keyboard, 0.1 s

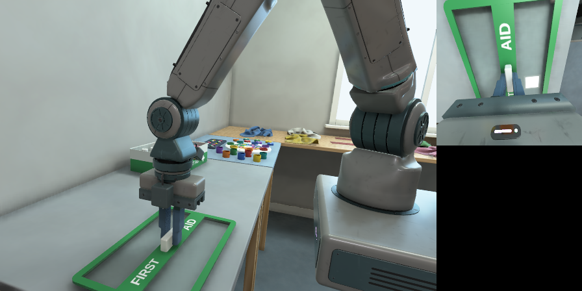R -73 268 423, 0 100 0, 95 0 -32, 14. Base. Camera 1097, 1 20 98, 100 -6 0

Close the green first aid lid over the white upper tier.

> a1 r5 w1 x4
